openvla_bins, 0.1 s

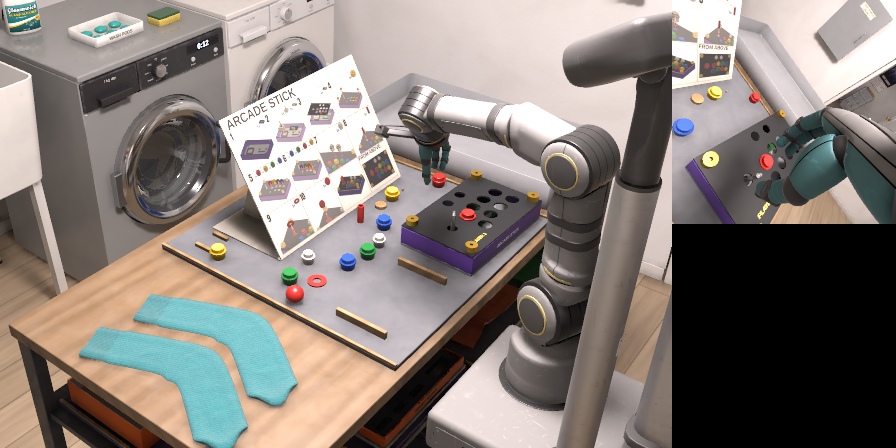R 183 -100 1625, 3 81 59, 43 -54 72, 42, tips 13 12 104, 18 67 105, 3 67 105. Base. Camera 1023, 1 -83 -55

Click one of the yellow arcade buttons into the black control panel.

111 131 121 129 117 121 135 128 128 128 128 128 128 128 128 128 128 128 128
